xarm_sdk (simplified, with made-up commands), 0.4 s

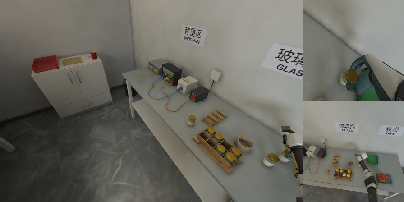R 459 -701 73, 0 0 -100, 59 -81 0, 40, tips 15 17 124, 24 72 125, 6 72 126, -10 40 66, -21 39 60. Base. Camera 87 0 705, 76 6 -65, 7 -100 -1
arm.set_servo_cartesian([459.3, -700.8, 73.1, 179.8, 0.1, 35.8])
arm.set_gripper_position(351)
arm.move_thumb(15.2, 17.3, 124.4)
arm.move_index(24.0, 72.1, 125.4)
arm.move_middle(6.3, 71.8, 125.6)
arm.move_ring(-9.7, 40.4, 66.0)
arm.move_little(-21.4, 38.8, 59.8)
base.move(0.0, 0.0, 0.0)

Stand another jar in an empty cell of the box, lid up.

arm.set_servo_cartesian([459.3, -700.3, 82.3, 179.9, 0.1, 35.8])
arm.set_gripper_position(200)
arm.move_thumb(16.2, 31.4, 122.1)
arm.move_index(22.9, 65.3, 124.3)
arm.move_middle(6.3, 64.8, 122.6)
arm.move_ring(-9.7, 40.3, 60.8)
arm.move_little(-19.8, 38.8, 54.6)
